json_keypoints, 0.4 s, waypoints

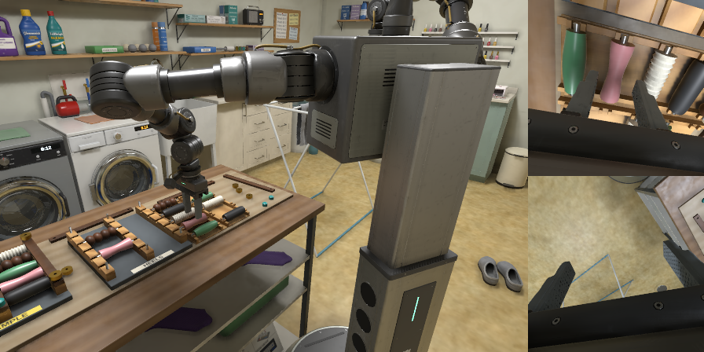R 339 -187 453, 0 0 -100, 0 100 0, 110. L 296 472 71, 1 0 -100, 89 45 0, 44. Base. Camera -610 589 582, 85 -34 -40, -36 -93 1
{"right": {"points": [338.5, -187.6, 572.8, 338.7, -252.3, 452.7, 338.7, -122.3, 453.0]}, "left": {"points": [294.9, 471.6, 190.6, 323.9, 486.0, 70.8, 267.1, 457.0, 70.5]}, "base": [0.0, 0.0, 0.000]}

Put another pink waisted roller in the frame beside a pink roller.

{"right": {"points": [338.7, -187.3, 572.8, 339.0, -252.0, 452.6, 338.9, -122.0, 452.9]}, "left": {"points": [295.1, 471.4, 159.1, 324.2, 485.9, 39.2, 267.4, 456.9, 38.9]}}
